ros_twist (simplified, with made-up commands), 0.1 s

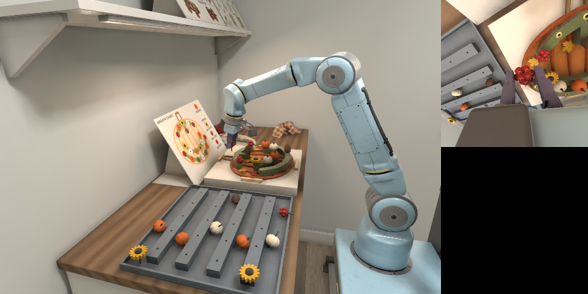R 572 -125 1024, 20 -6 -98, -23 -97 2, 30. Base. Camera 291 802 1363, 30 -89 -34, -95 -31 -4

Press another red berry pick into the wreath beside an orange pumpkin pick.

twist: {linear: {x: -0.104, y: -0.263, z: 0.008}, angular: {x: -0.04, y: 0.02, z: -0.36}}
gripper: {position: 0.000}
cmd_vel: {linear: {x: 0.000, y: 0.000}, angular: {z: 0.00}}
